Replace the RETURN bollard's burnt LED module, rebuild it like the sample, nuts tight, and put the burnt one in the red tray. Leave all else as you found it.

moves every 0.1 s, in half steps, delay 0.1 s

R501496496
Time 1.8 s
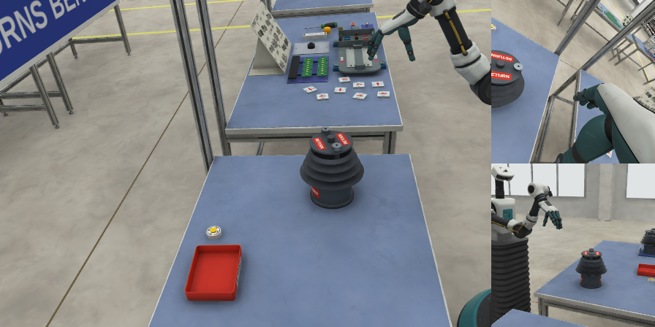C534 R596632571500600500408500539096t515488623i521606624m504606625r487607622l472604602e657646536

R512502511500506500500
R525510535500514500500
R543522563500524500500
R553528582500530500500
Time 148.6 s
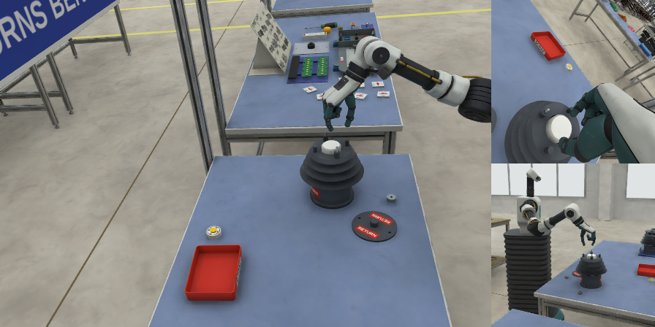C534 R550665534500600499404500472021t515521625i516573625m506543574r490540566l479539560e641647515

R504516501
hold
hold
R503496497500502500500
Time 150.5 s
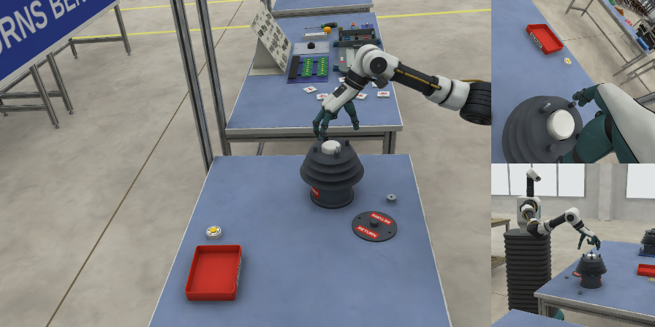C534 R550670535500600500403500475096t515488623i523606624m506604625r490540566l479539560e643649515

hold
hold
Rt500509502i500496501m500496500
Rt500512502i500488501m500488500
Rt500508501m500488500
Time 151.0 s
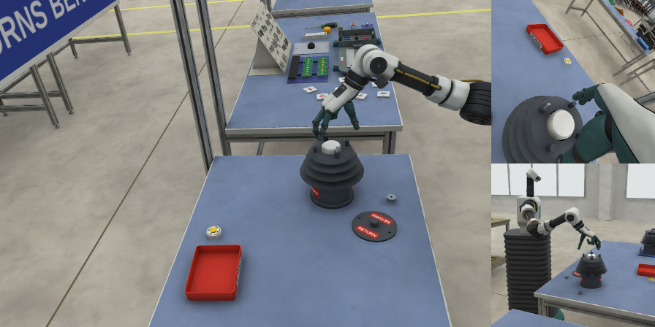C534 R550670535500600500403500475096t515492624i523603625m506604625r490540566l479539560e643649515

Rt500504500i500496500m500495500
Rt500502500i500498500m500497500
Rt500503500l500500499
Rt500502500i500498500l500500499
Rt500504500i500499500m500498500r500500499
Rt500500499m501500500r499500500l500500501
Rt500499500r500500501l500500501
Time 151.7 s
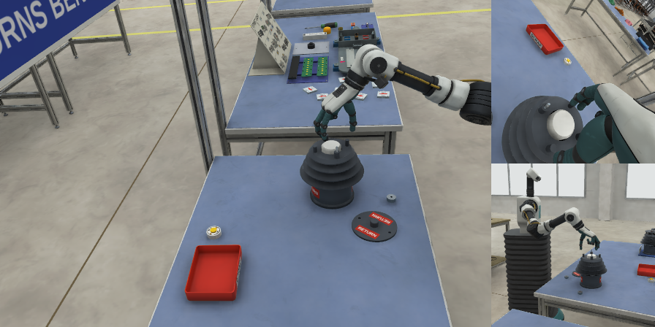C534 R550670535500600500403500475076t515502624i523593626m506593625r490540566l479539559e643649515

Rm500501500r500500501
Rt500499500
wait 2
Ri497499501m498507500
Ri498507499
Rm499507500
Ri501507498m500507499
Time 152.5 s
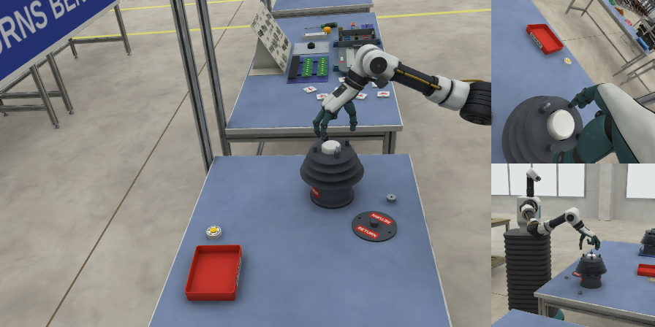C534 R550670535500600500403500475082t515500624i521596626m504600625r490540567l479539560e643649515

Ri501507498m500507499
Ri501507498m500507499
Ri500507498m500507499
Ri500507498m500507498
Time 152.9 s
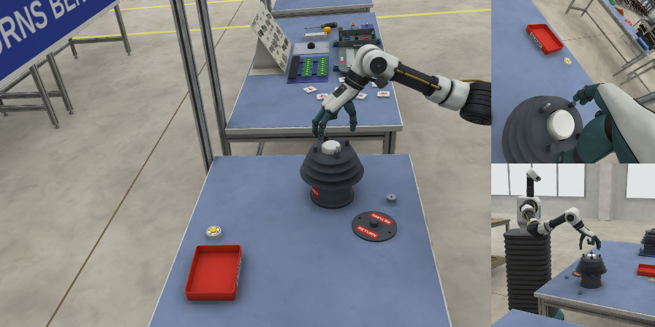C534 R550670535500600500403500475092t515500624i522606623m505609624r490540567l479539560e643649515

Ri500507497m500507498
Ri500507497m500507498
Ri501507497m500507498
Ri501507497m500507497
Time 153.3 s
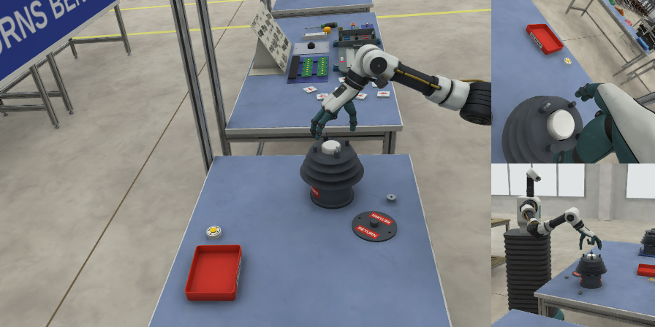C534 R550670535500600500403500475096t515500624i522614620m505617622r490540567l479539560e643649515

Ri501506497m500507497
R503506497i500507496m500507498
R505524497
R505538497500498500500m500504499
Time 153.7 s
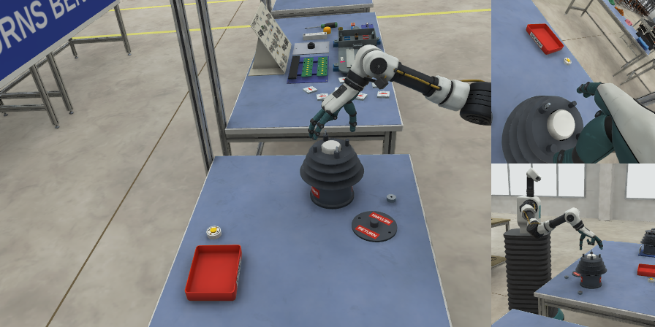C534 R550671535500600500403500475096t515500624i523622616m505626619r490540567l479539560e643649515

R504542499i500502499m500504499
R503536497m500504499
R503528497m500504499
R499514498m500504499
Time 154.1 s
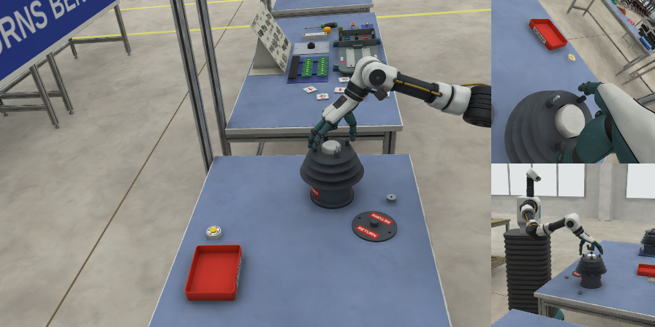C534 R550680535501600500403500475096t515500624i523625614m504631618r490540567l479539560e645651515

R489504495
R485498492
hold
hold
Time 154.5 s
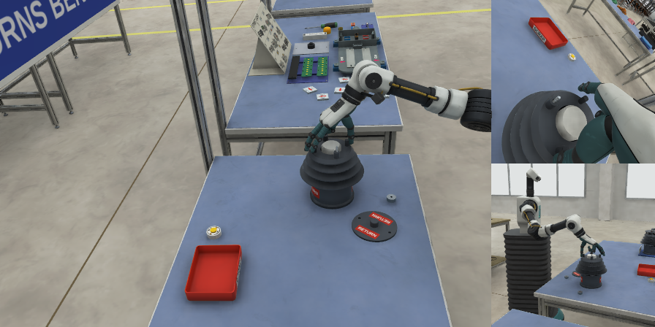C534 R548681534501600500403501475096t515498624i523625614m504634617r490540567l479539560e642653513

hold
Rm499487507
Rm499485507
Rm499485507
Rm500485505
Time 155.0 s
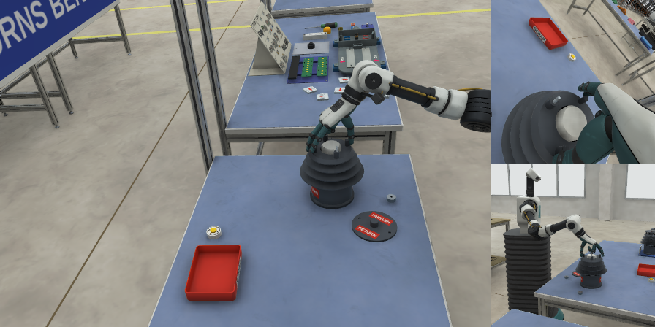C534 R548681534501600500403500475096t515498624i523625614m504624622r490540567l479539560e642653512

Rm500485505
Rm500485504
Rm501485504
Rm501485504
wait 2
R504492499
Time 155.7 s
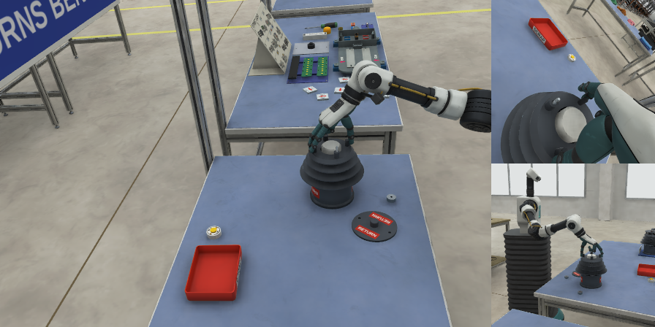C534 R548681534500600500403500474096t515496624i523625614m503618625r490540567l479539560e642653512

R504486501500498500500
hold
hold
hold
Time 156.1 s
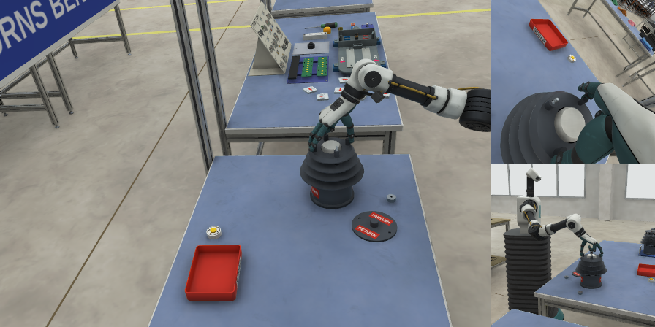C534 R548680534500600500404500473096t516496624i523625614m503618625r490540567l479539560e641652512

hold
hold
R504494499
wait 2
R505488497
R505482497
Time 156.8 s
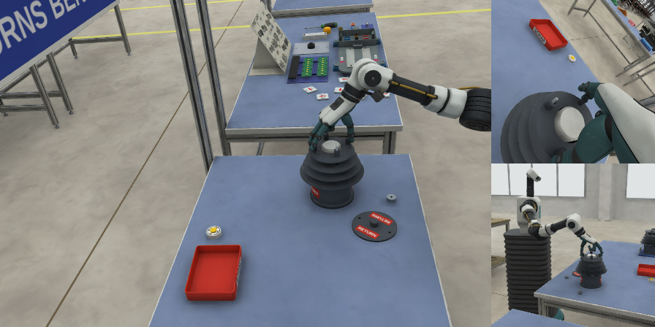C534 R548680535500600500404500473096t517496624i523625614m503618625r490540567l479539560e642652513

R502478499
R502480499
hold
R505492497
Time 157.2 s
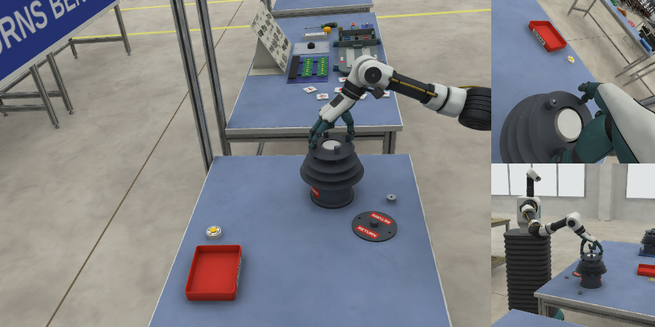C534 R548677535500600500404500473096t517496624i523625614m503618625r490540567l479539560e641651513

hold
hold
hold
R503490497
R503484497
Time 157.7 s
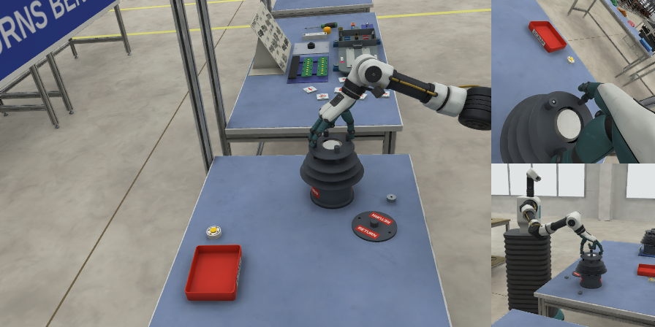C534 R548677534500600500404500473096t517496624i523625614m503618625r490540567l479539560e641651513

R503480497
R502480499
R502484499
hold
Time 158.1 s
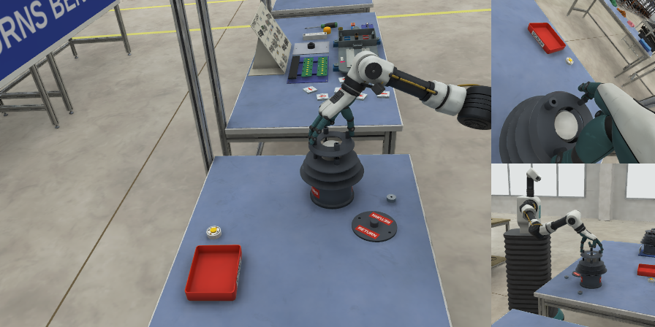C534 R548674535500600500404500474096t517496624i523625614m503618625r490540567l479539560e640650513

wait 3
R505492497
R505486495502502500500
R505480495
R505478497
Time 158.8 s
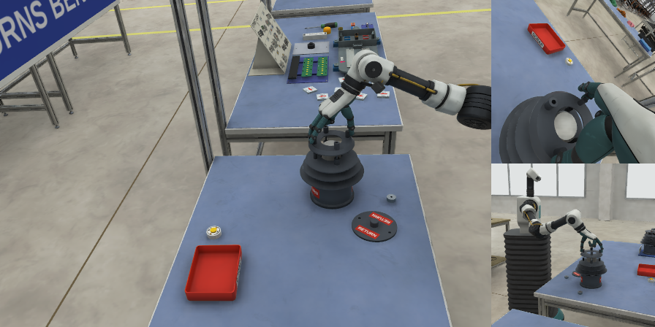C534 R548673534500600500403500474096t517496624i523625614m503618625r490540567l479539560e640650513

R505476497
R505474497
R505472497
R502470499
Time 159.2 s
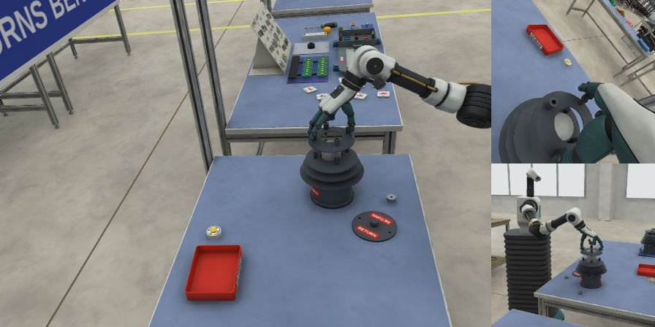C534 R548669534500600500403500474096t516496624i523625614m503618625r490540567l479539560e639649513

R502480499
hold
hold
hold
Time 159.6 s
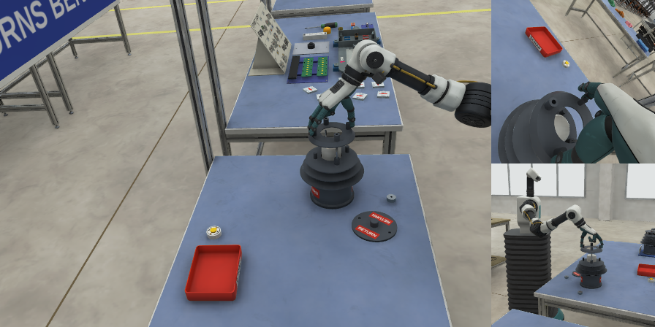C534 R548666534500600500403500474096t517496624i523625614m503618625r490540567l479539560e638648512

hold
R506476483
R510460465500498500500
R516458438500496502500
R521474417500494500500
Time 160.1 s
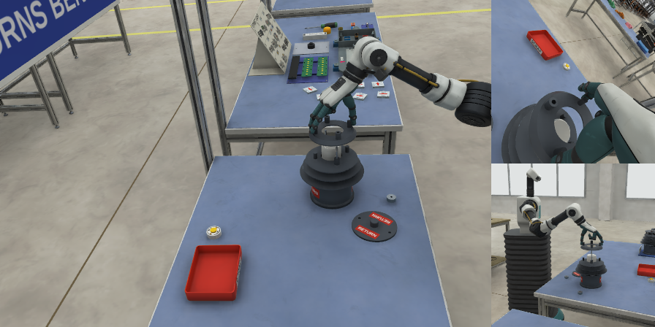C534 R549661528500600500404500473096t517496624i523625614m503618625r490540567l479539560e640648514

R525488401500492500500
R526498397498492500500
R526506399498494500500
R524512399498494500500
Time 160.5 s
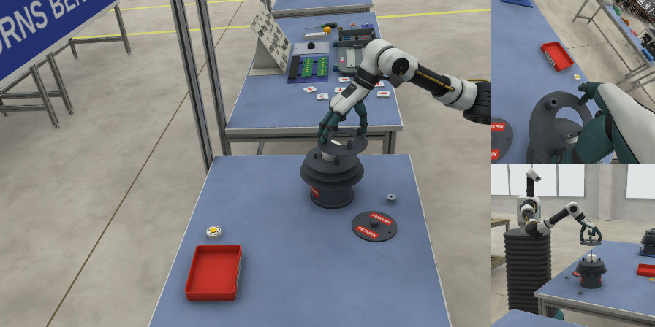C534 R553661512500600500405500469096t517496624i523625614m503618625r490540567l479539560e645650516

R523516401500494500500
R523520403500492500500
R523526403
R522530405498494500500
